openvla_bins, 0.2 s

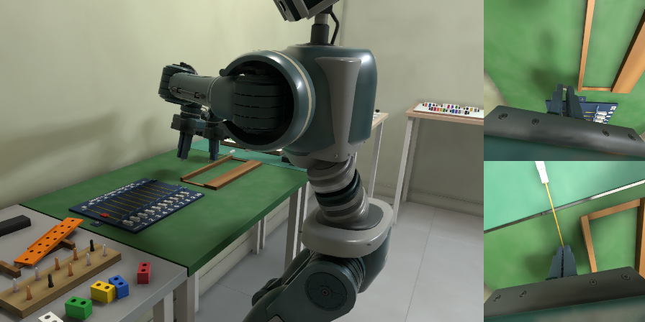R -102 -16 1468, -4 95 31, 84 20 -51, 1. L -188 -20 1284, -21 97 13, 73 24 -64, 8. Base. Camera 446, 4 -95 -30

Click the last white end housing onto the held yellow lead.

128 128 128 128 128 128 1 130 128 127 148 73 100 0 128 128 128
